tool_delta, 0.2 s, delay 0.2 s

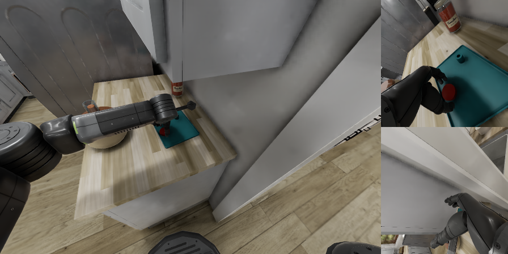R 142 -80 110, -80 2 61, 57 37 73, 96, tips 15 -12 123, 21 106 124, 4 106 125, -13 107 122, -28 104 102. L -96 431 397, -1 100 0, 41 0 -91, 57, tips 15 -10 125, 24 -83 126, 7 -82 126, -9 -40 66, -21 -39 60. Base. Camera 460, 4 72 69, 100 -5 0

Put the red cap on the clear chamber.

R500500500500500500500 L499500511500500500487t500494500i500508500m500509500r500500499l500500500 B500500500
